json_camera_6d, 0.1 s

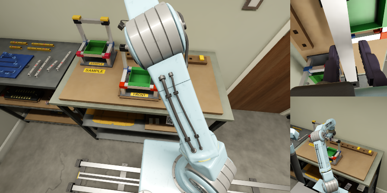R -18 -242 637, 0 54 84, -10 83 -54, 28. Base. Camera 658, 0 -55 -84
{"arm": {"position": [-0.018, -0.242, 0.637], "rotation": [0.995, 0.086, -0.059, -0.104, 0.834, -0.541], "gripper": 0.028}, "base": [0.000, 0.000, 0.000]}

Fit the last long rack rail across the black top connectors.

{"arm": {"position": [-0.018, -0.246, 0.633], "rotation": [0.995, 0.087, -0.058, -0.104, 0.834, -0.542], "gripper": 0.034}, "base": [0.000, 0.000, 0.000]}
